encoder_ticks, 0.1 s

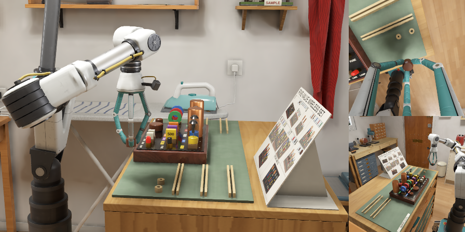R joints 127 73 -90 120 -69 109 11, 376 -291 147, 0 0 -100, -78 -63 0, 23, tips 0 -15 203, 15 11 203, -17 10 203. Torso joints 239. Base. Camera 610 -1575 527, -8 97 -23, 100 9 1
3491,2884,1020,3411,1262,3289,2171,23,0,-15,203,15,11,203,-17,10,203,239,0,0,2048

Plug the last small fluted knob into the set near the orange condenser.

3501,2751,1034,3405,1313,3255,2230,8,0,4,197,-7,-4,194,5,-4,195,239,0,0,2048
